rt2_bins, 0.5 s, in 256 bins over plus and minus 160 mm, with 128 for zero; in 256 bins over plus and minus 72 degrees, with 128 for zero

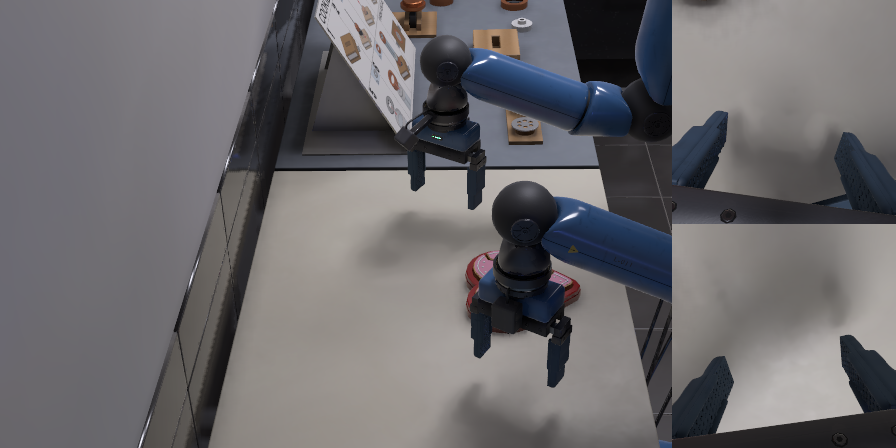R 424 -194 60, 0 0 -100, 85 -52 0, 94. L 333 206 60, 0 0 -100, -85 52 0, 94. Base. Camera 421 1297 1014, 10 -82 -56, -100 -8 -6

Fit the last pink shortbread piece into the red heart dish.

1 128 128 128 128 128 128 0 128 128 128 128 128 128 0 128 128 128
